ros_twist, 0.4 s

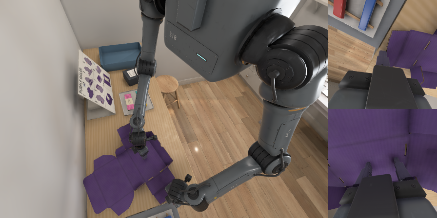R 296 -14 15, 0 0 -100, 0 -100 0, 66. L 295 284 53, 0 1 -100, -2 -100 -1, 0. Base. Camera 423 295 930, -38 -44 -81, -80 60 6

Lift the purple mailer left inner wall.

right_twist: {linear: {x: 0.000, y: 0.000, z: 0.000}, angular: {x: 0.00, y: 0.00, z: 0.00}}
right_gripper: {position: 0.066}
left_twist: {linear: {x: 0.001, y: 0.059, z: -0.065}, angular: {x: 0.00, y: 0.00, z: 0.00}}
left_gripper: {position: 0.000}
cmd_vel: {linear: {x: 0.000, y: 0.000}, angular: {z: 0.000}}
